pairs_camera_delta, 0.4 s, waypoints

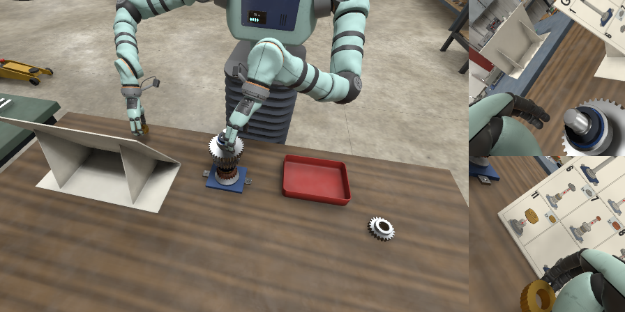R -330 -98 821, 0 65 76, 2 76 -65, 33, tips 13 16 104, 18 62 105, 3 61 105. L 9 -45 596, -2 65 76, 51 -65 56, 68, tips 13 1 105, 18 -79 105, 4 -80 105. Base. Camera 625, 1 -65 -76

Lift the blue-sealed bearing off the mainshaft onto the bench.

R: position x=-1 y=+30 z=+35 rotation rx=-0.1 ry=+0.9 rz=+1.6 grip=-15 thumb thumb_x=+1 thumb_y=+19 thumb_z=-5 index index_x=-1 index_y=-13 index_z=-3 middle middle_x=+0 middle_y=-7 middle_z=-2 | L: position x=-30 y=-3 z=+24 rotation rx=-0.7 ry=+0.1 rz=-0.6 grip=+1 thumb thumb_x=+0 thumb_y=+1 thumb_z=+0 index index_x=+0 index_y=-1 index_z=+0 middle middle_x=+0 middle_y=+0 middle_z=+0 | base forward=+0 left=+0 turn_left=+0.0
